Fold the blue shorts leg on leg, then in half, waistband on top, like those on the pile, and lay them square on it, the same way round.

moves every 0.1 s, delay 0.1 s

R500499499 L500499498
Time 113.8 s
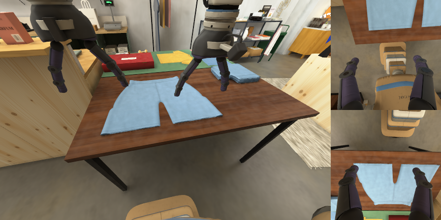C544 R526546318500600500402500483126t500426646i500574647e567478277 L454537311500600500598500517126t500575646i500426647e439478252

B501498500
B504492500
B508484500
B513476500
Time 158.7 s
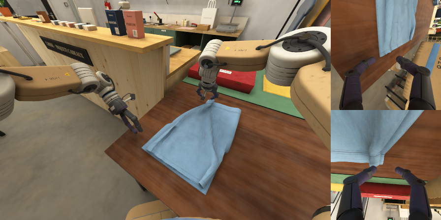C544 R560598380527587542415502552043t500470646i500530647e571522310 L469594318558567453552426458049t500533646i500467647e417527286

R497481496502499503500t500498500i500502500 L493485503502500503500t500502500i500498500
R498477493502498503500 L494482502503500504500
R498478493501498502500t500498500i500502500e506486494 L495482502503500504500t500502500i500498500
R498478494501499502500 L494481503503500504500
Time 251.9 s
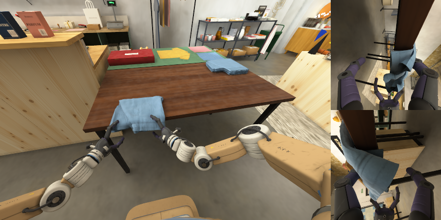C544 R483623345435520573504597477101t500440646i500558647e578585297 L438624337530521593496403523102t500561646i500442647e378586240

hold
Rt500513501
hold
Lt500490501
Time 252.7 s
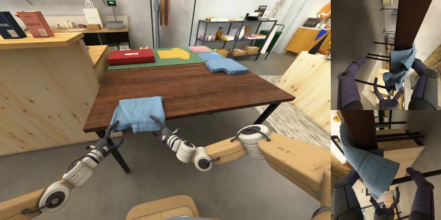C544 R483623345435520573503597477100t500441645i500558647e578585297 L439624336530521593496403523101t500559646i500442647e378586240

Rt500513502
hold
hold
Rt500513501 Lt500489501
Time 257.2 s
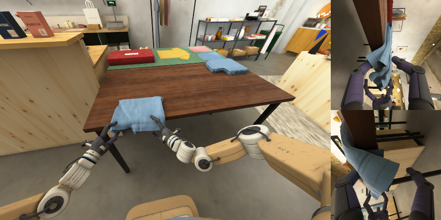C544 R483623345435520574503597477100t500441646i500558647e578585297 L438612335530504595499400504023t500521645i500482645e378587238

Lt500489496i500516494
L500498499t500499500i500501500
L501497499t500492498i500511496
L501497499t500484493i500522489
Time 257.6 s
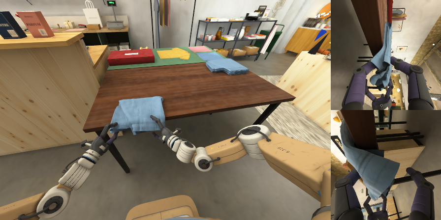C544 R483623345435520574503597477100t500441646i500558647e578585297 L438611335530504595499400504010t500516644i500489644e378586238

L501497499t500472485i500536476
Lt500475486i500533477
L500497500
Li500534477
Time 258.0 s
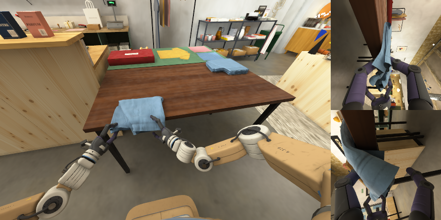C544 R483623345435520574503597477100t500441646i500558647e578585297 L439611335530504595499400504000t500510643i500493642e377586238

L500498501t500476486
Rt500513500
L501498500i500534476
L501498500
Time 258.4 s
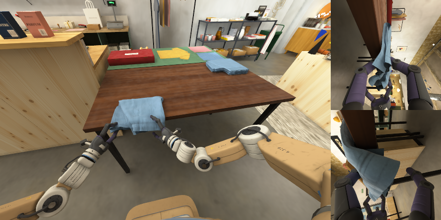C544 R483623345435520574503597477100t500441646i500558647e578585297 L438610336530503595499400504000t500510643i500493643e377586239

hold
hold
hold
hold
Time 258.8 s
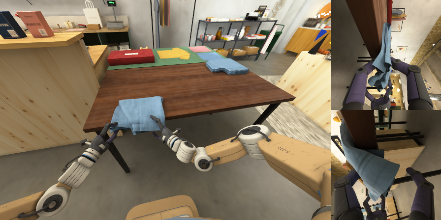C544 R483623345435520574503597477100t500441646i500558647e578585297 L438610336530503595499400504000t500510643i500493643e377586239

hold
hold
hold
Rt500512501
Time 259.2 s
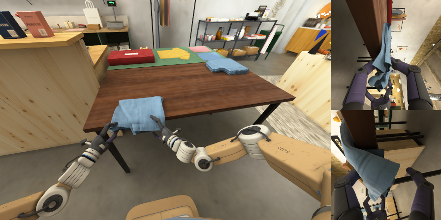C544 R483623345435520574503597477100t500441646i500558647e578585297 L438610336530503595499400504000t500510643i500493643e377586239

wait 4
Rt500513502
hold
hold
hold
R501499500501500499500t500508501i500499500
R500496502503500499500t500505500i500499500
R500494503504500500500t500506500i500494500
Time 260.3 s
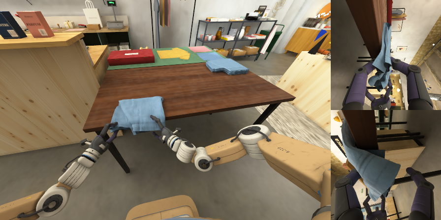C544 R483623345435519574504598478099t500442647i500557647e578585297 L438610336530504595499400504000t500510643i500493643e377586239

R500492504504500500500t500499500i500498500
R499493506504500500500t500506501i500490501
R499493507504500501500t500502500i500499500
R499494507505500501500t500505500i500492500
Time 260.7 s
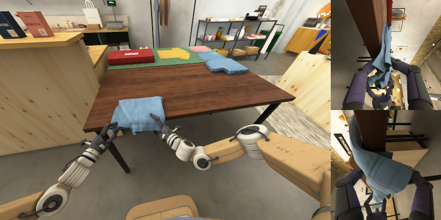C544 R482620347435514575504599484089t500446647i500551647e577585297 L438610336530504595499400504000t500510643i500493643e377586239

R499494507505500501500t500500499i500502499
R499494506504500501500t500502500i500495500
R500494506504500501500t500498500i500500499
R500494507505500501500t500501500i500502500
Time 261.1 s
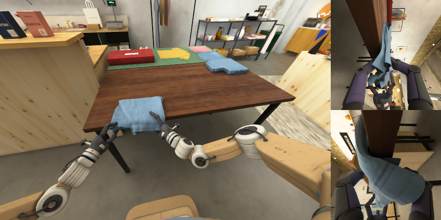C544 R482618351435509575502600491084t500448646i500548647e576585297 L438610336530503595499400504000t500510643i500493643e377586239

R500494506505500501500i500500499
R500495502t500503500i500501500
R501496497t500505500i500497500
R501496495t500507500i500490500
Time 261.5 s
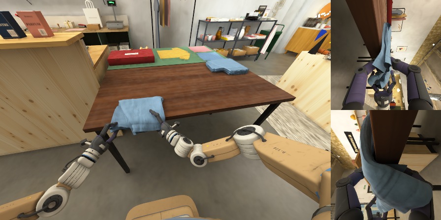C544 R482616353435504576502600496083t500450646i500549646e574586297 L438610336530504595499400504000t500510643i500493643e377586239

R502497494t500503499i500496500
R502497494t500502500
R502496495i500495500
R501496495t500511499i500479497
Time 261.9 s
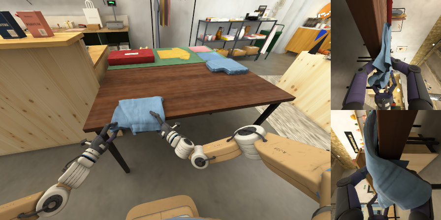C544 R482615350435504576502600496073t500454646i500543646e575586297 L438610336530503595499400504000t500510643i500493643e377586239

R501497495t500503500i500497500
R502497493t500504500i500496500
R503497492t500501500i500506501
R503497491
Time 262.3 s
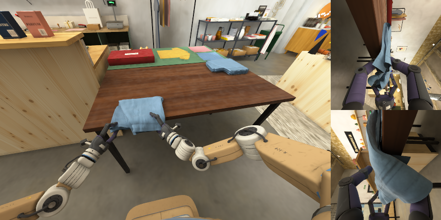C544 R482614348435504576502600496058t500460646i500535646e576586297 L438610336530503595499400504000t500510643i500493643e377586239

R502497491t500504500i500500501
R502497491t500504500i500492500
R501497491t500504500i500496500
R501498494t500507499i500490498
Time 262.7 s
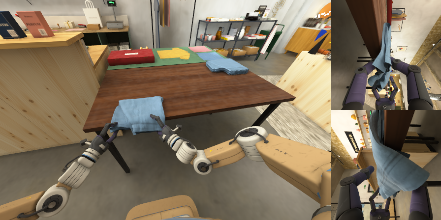C544 R483613345435504576502600496052t500464646i500533647e577586296 L438610336530503595499400504000t500510643i500493643e377586239

R501497497t500515497i500480495
Rt500503500i500495500
R501497499t500509499i500487498
R501497499t500497502i500507503
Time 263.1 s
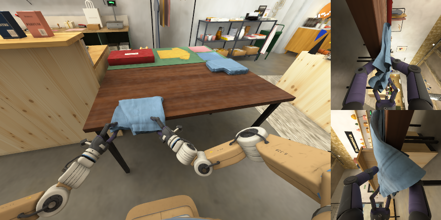C544 R483613344435504576502600496031t500474645i500521645e577587296 L438610336530503595499400504000t500510643i500493643e377586239

R500497499t500501501i500504502
R500497499
R501497499t500503500i500499500
R501497499t500505499i500491498
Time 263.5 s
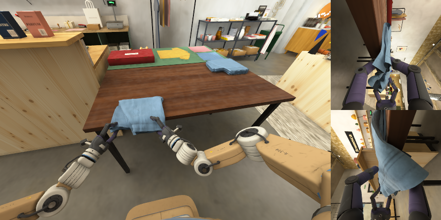C544 R483612344435504576502600496033t500475646i500524647e577586296 L438610336530503595499400504000t500510643i500493643e377586239

R501497499t500504500i500495500
R501497499t500505499i500492498
R501497499t500516495i500478491
R501497498t500527488i500463479
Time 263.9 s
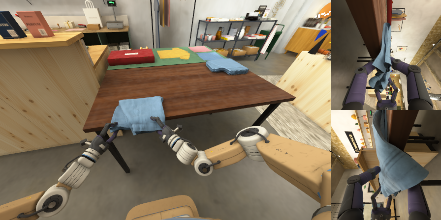C544 R483612344435504576502600496019t500481645i500517645e578586296 L438610336530503595499400504000t500510643i500493643e377586239

R501497498t500528485i500463476
Rt500525486i500468479
R501498499
R501497500t500525486i500467479
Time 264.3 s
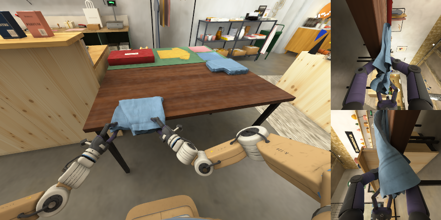C544 R483611343435504576501600496003t500488643i500508642e578586296 L438610336530503595499400504000t500510643i500493643e377586239

Ri500466478
R501497500
R500497501t500526485
Re498495504
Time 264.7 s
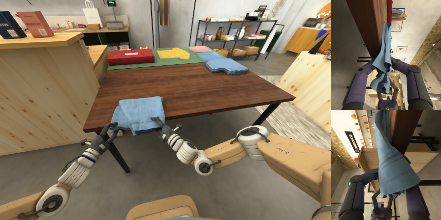C544 R483610344435504576502600496003t500488643i500508642e578586297 L438610336530503595499400504000t500510643i500493643e377586239

R501497501
hold
hold
hold
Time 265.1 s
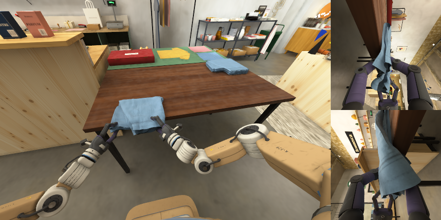C544 R483610344435504576502600496003t500488643i500508642e577584298 L438610336530503595499400504000t500510643i500493643e377586239

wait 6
R500493500 L500493500
R500488501499499500500 L500487501499500500500
R501485502498499500500 L500485502498500500500
R501484504498500500500 L500484503498500500500
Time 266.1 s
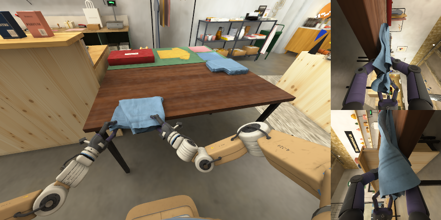C544 R483607345434505575502600495003t500488643i500508642e578583299 L438607336530504595499400505000t500510643i500493643e376585239

R500483504498500500500 L500483503498500500500
R500482504498500500500 L500482504498500500500
R500481505498500500500 L500482505498500499500
R500481505498499500500 L500481506497500499500
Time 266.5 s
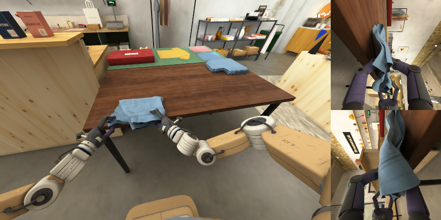C544 R483600347435508575502600491003t500488643i500508642e580578301 L438600338530507595499400508000t500510643i500493643e374581240

R500480507498499500500 L499480507
R500480508498500500500 L499480508498500500500e495485509
R499480509 L499480509498500500500e495484510
R499479511498500499500 L499479511498500500500
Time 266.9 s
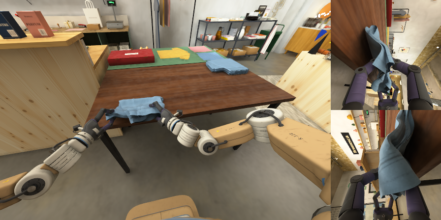C544 R482593351434510575502599488003t500488643i500508642e583572304 L437593342529511595498401512000t500510643i500493643e372575243

R499478513498500499500 L499478513498500500500
R499479514498500500500 L499479513498500500500
R498478515498500500500 L498478515498500499500
R499478516498500499500e502479506 L498478516498500499500
